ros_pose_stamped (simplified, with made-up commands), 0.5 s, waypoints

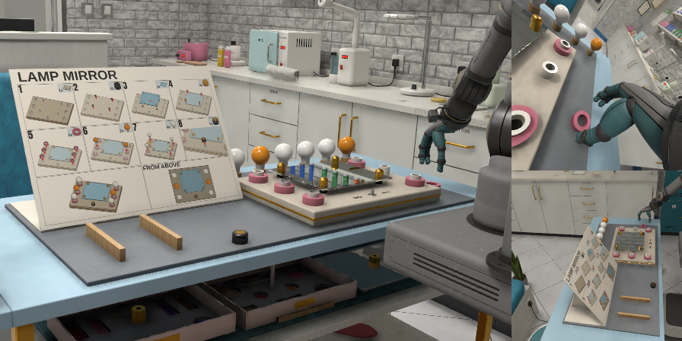R 404 -192 913, 0 1 -100, 93 -38 0, 62, tips 13 2 105, 20 76 105, 5 77 105. Base. Camera -549 951 1234, 80 -55 -24, -56 -83 4
pose: {position: {x: 0.4040, y: -0.1924, z: 0.9126}, orientation: {x: -0.830, y: -0.557, z: -0.002, w: 0.003}}
gripper: {position: 0.0618}
thumb: {thumb_x: 0.0129, thumb_y: 0.0020, thumb_z: 0.1046}
index: {index_x: 0.0201, index_y: 0.0763, index_z: 0.1053}
middle: {middle_x: 0.0051, middle_y: 0.0766, middle_z: 0.1054}
base: {forward: 0.0000, left: 0.0000, turn_left: 0.000}

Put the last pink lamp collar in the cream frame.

pose: {position: {x: 0.4087, y: -0.2033, z: 0.9035}, orientation: {x: -0.858, y: -0.513, z: -0.002, w: -0.003}}
gripper: {position: 0.0619}
thumb: {thumb_x: 0.0129, thumb_y: 0.0021, thumb_z: 0.1046}
index: {index_x: 0.0201, index_y: 0.0765, index_z: 0.1053}
middle: {middle_x: 0.0051, middle_y: 0.0768, middle_z: 0.1054}
base: {forward: 0.0002, left: -0.0002, turn_left: 0.000}
